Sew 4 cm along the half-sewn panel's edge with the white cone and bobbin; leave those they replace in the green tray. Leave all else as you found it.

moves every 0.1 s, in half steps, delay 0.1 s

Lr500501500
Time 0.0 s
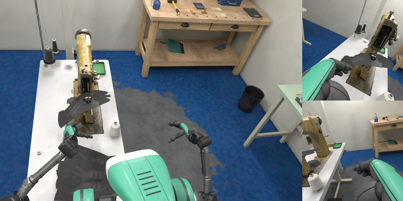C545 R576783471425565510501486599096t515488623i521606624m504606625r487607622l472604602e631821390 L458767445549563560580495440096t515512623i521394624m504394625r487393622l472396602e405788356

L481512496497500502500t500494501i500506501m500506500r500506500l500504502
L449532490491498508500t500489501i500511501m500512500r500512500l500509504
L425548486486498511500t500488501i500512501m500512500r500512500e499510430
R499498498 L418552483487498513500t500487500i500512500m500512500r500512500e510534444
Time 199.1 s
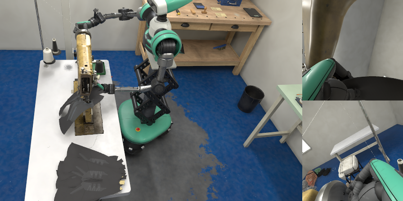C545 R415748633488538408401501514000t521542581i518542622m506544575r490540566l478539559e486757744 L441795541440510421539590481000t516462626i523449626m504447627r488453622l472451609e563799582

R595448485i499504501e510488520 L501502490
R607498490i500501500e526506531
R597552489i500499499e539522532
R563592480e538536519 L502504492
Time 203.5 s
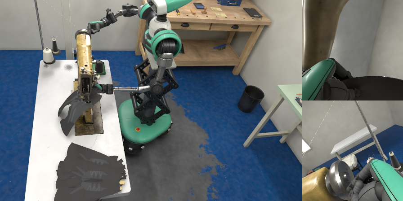C545 R435749638486538408401500515000t521544580i517547624m506544575r490540566l478539559e494752755 L438795540440510421539590481000t516462626i523449626m504447627r488453622l472451609e560798579

hold
Ri501495498
L503504489
hold
L503504489500498500500
L503502489
hold
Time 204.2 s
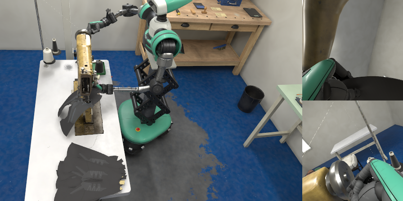C545 R435749638486538408401500515000t521544580i517546624m506544575r490540566l478539559e494752755 L438795540440510421540590481000t516462626i523449626m504447627r488453622l472451609e560798579

hold
L503504489503502501500
Ri500496499
hold
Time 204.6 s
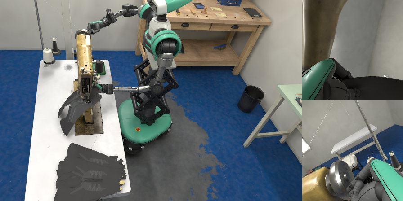C545 R435749638486538408401500515000t521544580i517546624m506544575r490540566l478539559e494752755 L438795540440510421540590482000t516462626i523449626m504447627r488453622l472451609e560798579

hold
Ri500496498
hold
hold
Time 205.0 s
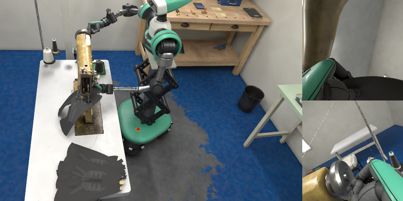C545 R435749638486538408401500515000t521544580i517548624m506544575r490540566l478539559e494752755 L438795540440510421539590482000t516462626i523449626m504447627r488452622l472451609e560798579

R492542458i500496498
R467574452i500497499 L500504488
R438568442i499500500e474534450
R417522436i499501501e454512442
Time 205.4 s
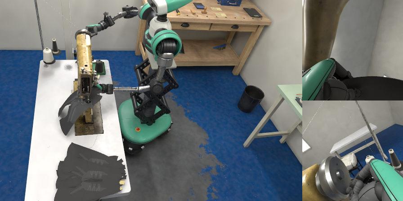C545 R430758637487537408401500514000t521544580i518545623m506544575r490540566l478539559e494755753 L438795540440510421539590482000t516462626i523449626m504447627r488452622l472451609e560798579

R425466441
R453430447 L500504488
R498404459
R543404471
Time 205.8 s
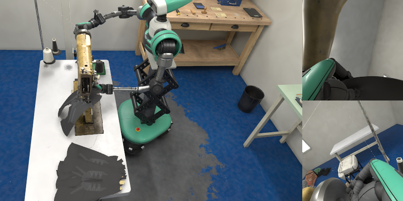C545 R415750633487537408401501514000t521544580i518543623m506544575r490540566l478539559e486753746 L438795540440510421539590482000t516462626i523449626m504447627r488452622l472451609e560798579

R583434481e503478517 L501504490
R603468487i500498499
R582494484i500495498
Ri501493498
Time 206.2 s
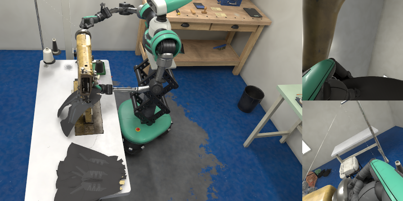C545 R428739635486538408401500515000t521544580i516555626m506544575r490540566l478539559e487748750 L437795540440510421540590482000t516462626i523449626m504447627r488452622l472451609e560798579

Ri501492498
Ri501491497
Ri501490497
Ri502489496
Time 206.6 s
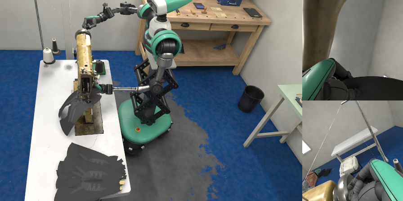C545 R430739636486538408401500515000t521544580i516554626m506544575r490540566l478539559e488748751 L438795540440510421540590482000t516462626i523449626m504447627r488452622l472451609e560798579

hold
Ri502488496
R515502467i503485494
Ri503484494
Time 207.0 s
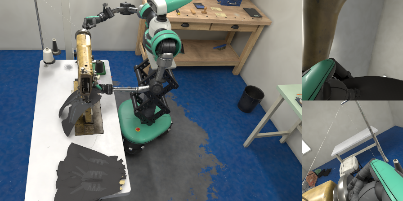C545 R430739636486538408401500515000t521544580i516553626m506544575r490540566l478539559e488748751 L438795540440510421540590482000t516462626i523449626m504447627r488452622l472451609e560798579

hold
Ri503483493
Ri503483493
Ri502483493
R517496475i500485494 Lt501483494i497508497m500505498r499498500l500498501
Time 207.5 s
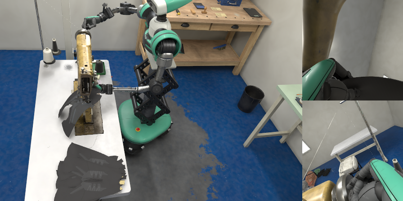C545 R429740637486538409401501516000t521544580i519552626m506544575r490540566l478539559e488748751 L437795540440510421540590482000t516462626i523449626m504447627r488452622l472451609e560798579

R513494494i500485494 L504504491t500499498i499494501m500492500r499489501l498489502
R507496515i501484493 Lt500517499i499480501m500482500r499473501l498477501
R499500532 L503504493t500524499i499477500m500476500r500472500l501473499
R493512545502502499500i501494497 L502502499500500500500i499478498m500483498r501480499l501483499
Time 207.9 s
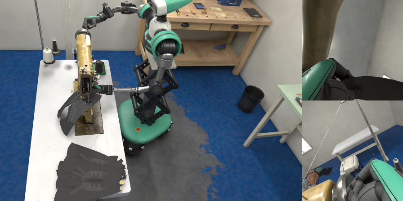C545 R430739637488538408401500513000t521544580i518541622m506544575r490540566l478539559e490747754 L438796539440510420540590482007t516463625i522442627m504440626r487441623l470440611e560798579

R491526550504508500500i499504502 Lm500490499r501491498l501491499
R497550544508516497500 L498502504i500495499l501495499
R503574536512524497500i498506502e521508515 Lt500501500m500498500
R510590527514530496500i499503501e515520505 L503502505
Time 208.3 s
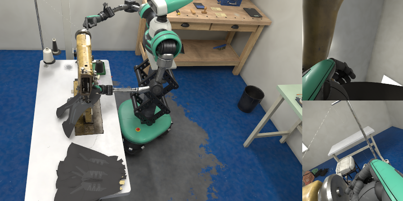C545 R429745647483540410402501518000t521544580i519542623m506544575r490540566l478539559e497745760 L438796539440510420540590482049t515485625i521421625m504422625r487421622l471421610e560798579

R510594524517532497500e510530496 L511502517
R517592520516532495500e503538486 L518502533
R532586513514532496500i500502501e498546478 L525502548e527504514
R551576499513532494500 L530502555e533502503
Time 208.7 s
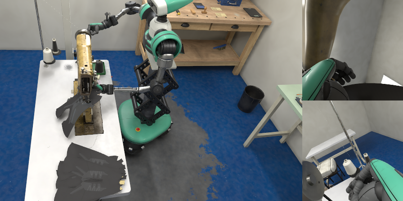C545 R430764652467550420408501539000t521544580i518545623m506544575r490540566l478539559e499750760 L440796542440511421539590482049t515486625i521421625m504421625r487421621l472419609e562798581

R569564485510532494500 L532502555e533500503
R582558477510532494500i499502501 L535504551e535500511
R587554474510532494500 L536504546502504499500
R591554471509532492500 L539502539505512497500
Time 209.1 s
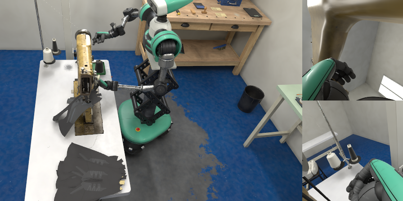C545 R442778651453557433419501558000t521544580i518547624m506544575r490540566l478539559e497763752 L446797553440511421540590482049t515486625i521421625m504421625r487421621l472419609e569799583

R591554471509532492500 L540502529508524495500e566488492
R572542476508526495500e522576415 L542502521513532494500e573480473
R538520486505514497500 L543502516515534493500
R513508494 L545504515515536493500
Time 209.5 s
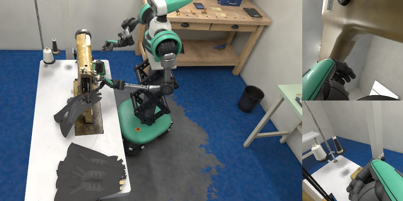C545 R459788647443563448433500574000t521544580i517547624m506544575r490540566l478539559e498779734 L454798560430517431540590482049t515486625i521421625m504421625r487421621l472419609e581796581

L545504515514536491500
L545504515514536491500
L543504513515534493500
R500498500 L544504510515534493500
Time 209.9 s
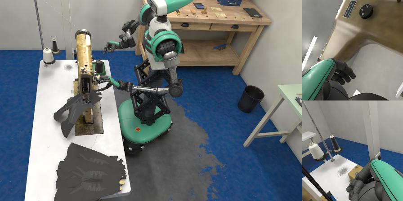C545 R460790646442564449434500575000t521544580i517547624m506544575r490540566l478539559e500781732 L463799564417528452541589481049t515486625i521421625m504421625r487421621l472419609e594788568

L544504510514534491500
L545504512514536491500
L542504511515534493500
L542506511515534493500e494410419
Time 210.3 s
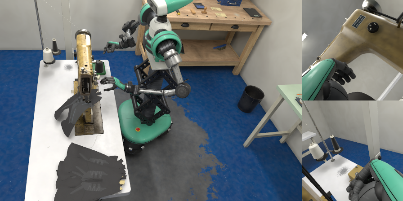C545 R460789646442564449434500575000t521544580i517547624m506544575r490540566l478539559e500781732 L472800567410537477541589480049t515486625i521421625m504421625r487421621l472419609e601773552

L542504511514534491500
L542504511514536491500
L540506511515534490500
R500500500 L540506511515534493500
